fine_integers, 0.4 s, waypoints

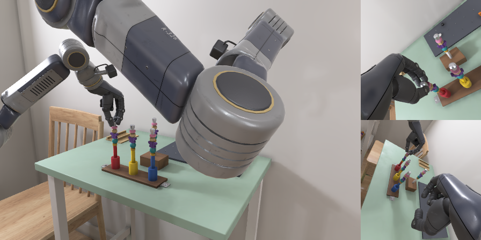R 359 -301 242, 6 16 -98, 34 92 17, 14, tips 17 27 106, 17 67 108, 6 44 74, -10 40 66, -21 39 59. L 378 17 168, 2 1 -100, -100 -1 -2, 6, tips 18 -36 124, 24 -58 126, 6 -56 124, -9 -40 61, -21 -40 55. Base. Camera -215 -558 391, 84 47 -26, 49 -87 2
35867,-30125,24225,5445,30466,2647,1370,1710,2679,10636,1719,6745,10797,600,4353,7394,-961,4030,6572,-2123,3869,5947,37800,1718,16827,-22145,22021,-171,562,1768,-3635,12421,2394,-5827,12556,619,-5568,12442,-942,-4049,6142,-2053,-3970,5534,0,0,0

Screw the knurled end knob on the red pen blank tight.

35907,-30131,24204,5445,30469,2633,1394,1707,2686,10635,1717,6729,10789,575,4372,7369,-966,4034,6523,-2101,3864,5951,37885,1810,16767,-12852,28582,-471,0,1378,-4927,11919,2247,-4915,12181,626,-5322,12340,-1002,-4125,5674,-2095,-4050,5222,-1,2,-1
